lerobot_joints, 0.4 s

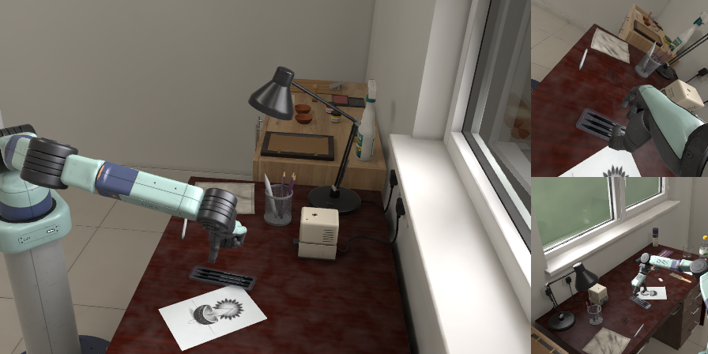R joints 3 74 61 49 -21 86 -86, 574 292 824, -12 -8 -99, -55 84 0, 20, tips 17 22 107, 17 72 108, 7 44 72, -10 40 62, -22 40 56. Camera 1476 -326 1620, -68 57 -47, 63 77 3
{"j1.pos": 2.7, "j2.pos": 73.6, "j3.pos": 61.5, "j4.pos": 48.9, "j5.pos": -20.7, "j6.pos": 85.6, "j7.pos": -85.7, "grip.pos": 21, "thumb_x.pos": 16.7, "thumb_y.pos": 22.3, "thumb_z.pos": 106.8, "index_x.pos": 17.1, "index_y.pos": 72.0, "index_z.pos": 107.6, "middle_x.pos": 6.6, "middle_y.pos": 43.6, "middle_z.pos": 72.2, "ring_x.pos": -9.6, "ring_y.pos": 40.0, "ring_z.pos": 62.0, "little_x.pos": -21.8, "little_y.pos": 40.5, "little_z.pos": 56.4}

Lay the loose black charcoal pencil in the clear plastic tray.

{"j1.pos": 9.8, "j2.pos": 65.7, "j3.pos": 63.9, "j4.pos": 62.0, "j5.pos": -17.7, "j6.pos": 83.1, "j7.pos": -82.3, "grip.pos": 22, "thumb_x.pos": 16.7, "thumb_y.pos": 21.3, "thumb_z.pos": 106.8, "index_x.pos": 17.4, "index_y.pos": 72.6, "index_z.pos": 108.2, "middle_x.pos": 6.6, "middle_y.pos": 43.5, "middle_z.pos": 73.9, "ring_x.pos": -9.8, "ring_y.pos": 40.5, "ring_z.pos": 64.4, "little_x.pos": -21.6, "little_y.pos": 40.1, "little_z.pos": 57.8}
